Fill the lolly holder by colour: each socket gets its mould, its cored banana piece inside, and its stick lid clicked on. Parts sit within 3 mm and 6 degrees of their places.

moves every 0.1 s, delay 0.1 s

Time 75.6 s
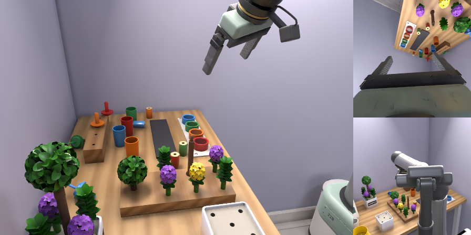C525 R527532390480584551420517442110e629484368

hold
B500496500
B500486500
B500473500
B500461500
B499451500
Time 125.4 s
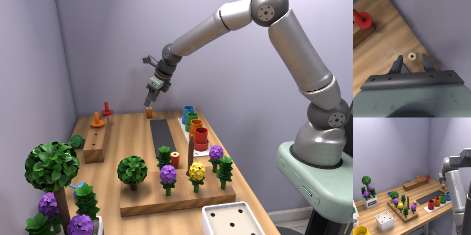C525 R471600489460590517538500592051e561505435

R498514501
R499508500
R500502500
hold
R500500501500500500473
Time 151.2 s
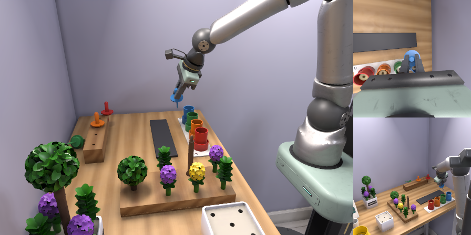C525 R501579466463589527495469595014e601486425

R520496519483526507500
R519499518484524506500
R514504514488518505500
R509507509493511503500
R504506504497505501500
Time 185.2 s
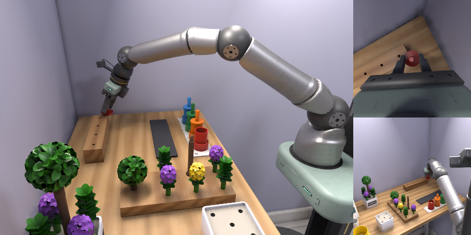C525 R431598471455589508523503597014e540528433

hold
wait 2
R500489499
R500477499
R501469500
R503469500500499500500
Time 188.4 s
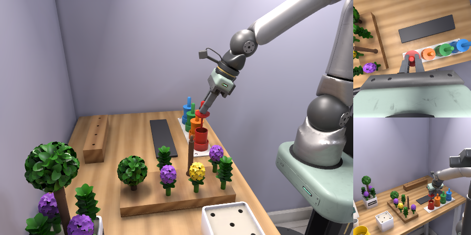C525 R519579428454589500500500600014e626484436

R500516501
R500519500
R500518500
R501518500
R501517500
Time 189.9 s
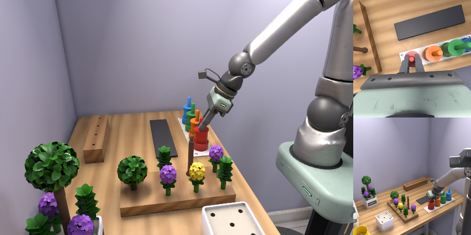C525 R519593428453588500500500600014e617484431

R502494500
hold
hold
R501503500
R501506500
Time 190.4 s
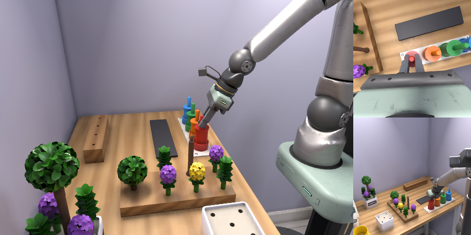C525 R519592428453588500500500600014e617484431

R501505500
R501503500500500499516
hold
hold
hold
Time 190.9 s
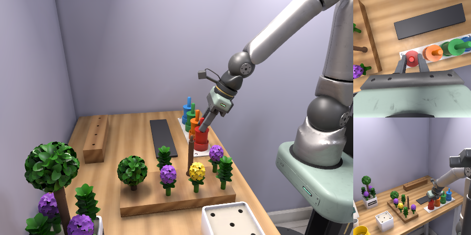C525 R520594428454589500501500600030e616484431

R500498500
R500490500
R500480500
R500469500
R500460500500500500540
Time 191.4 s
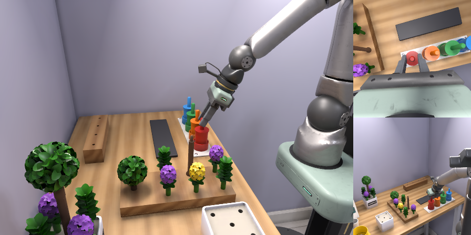C525 R520583428454589500500500600030e622484434

R500460500500500500540e523502515
R500466500500500500540
R500476500500500500519
R500485500
R499493500
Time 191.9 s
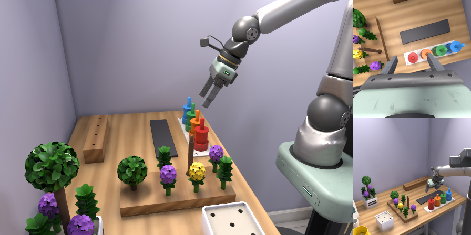C525 R520569428454589501500500600081e631485439

hold
R500499500
hold
R500500500
hold
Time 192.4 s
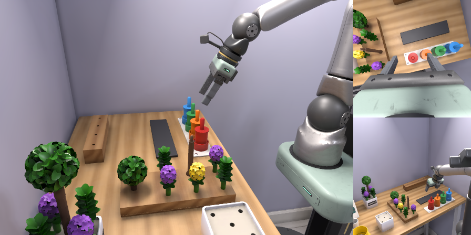C525 R520568428454589500500500600081e631485439

hold
hold
hold
hold
hold
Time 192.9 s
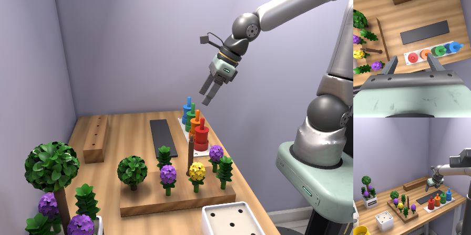C525 R520569428454589500500500600081e631485439

hold
hold
hold
hold
hold
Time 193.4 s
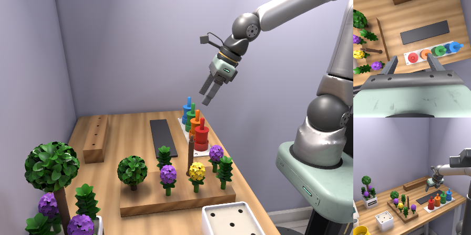C525 R520569428454589500500500600081e631485439

done
